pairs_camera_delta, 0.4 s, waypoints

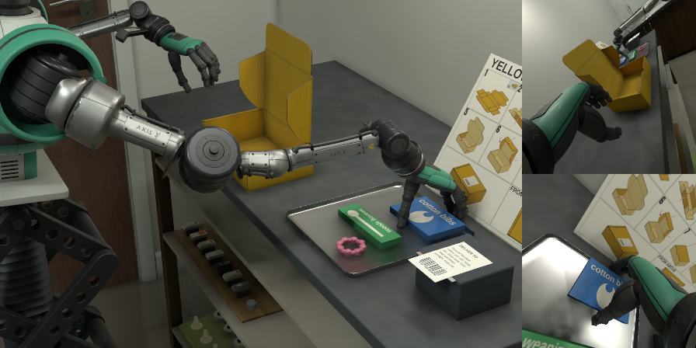R 323 81 1686, 3 89 45, 91 -22 36, 96, tips 15 -13 122, 21 106 124, 4 106 125, -12 107 121, -27 101 104. L -151 -212 2055, 36 91 20, -72 14 68, 55, tips 15 -12 125, 21 -82 126, 4 -82 125, -12 -83 122, -27 -84 109. Base. Camera 1679, -3 -89 -45

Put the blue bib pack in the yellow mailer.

R: position x=+0 y=+1 z=+0 rotation rx=+0.1 ry=+0.1 rz=-0.1 grip=-11 thumb thumb_x=+0 thumb_y=+12 thumb_z=+2 index index_x=+0 index_y=-9 index_z=+1 middle middle_x=+0 middle_y=-6 middle_z=+0 ring ring_x=+0 ring_y=-6 ring_z=+0 little little_x=+0 little_y=-6 little_z=+3 | L: position x=+0 y=+0 z=+0 index index_x=+0 index_y=+0 index_z=+0 ring ring_x=+0 ring_y=+0 ring_z=+0 little little_x=+0 little_y=+0 little_z=+0 | base forward=+0 left=+0 turn_left=+0.0
